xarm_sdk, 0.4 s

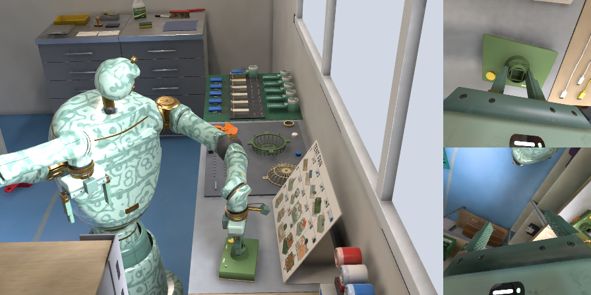R 378 -259 278, 0 0 -100, 0 100 0, 110. L 631 83 74, 2 2 -100, 60 -80 0, 37. Base. Camera 1456 -741 1113, -63 59 -50, 69 72 -3
right.set_servo_cartesian([377.9, -259.1, 277.8, -179.9, -0.1, 180.0])
right.set_gripper_position(850)
left.set_servo_cartesian([631.3, 83.1, 73.9, -179.8, -1.9, 37.1])
left.set_gripper_position(287)
base.move(0.0, 0.0, 0.0)

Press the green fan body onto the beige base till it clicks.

right.set_servo_cartesian([378.5, -259.4, 277.5, -179.9, -0.2, 180.0])
left.set_servo_cartesian([631.6, 82.7, 77.7, -179.2, -1.5, 37.0])
left.set_gripper_position(210)
base.move(0.0, -0.1, 0.0)
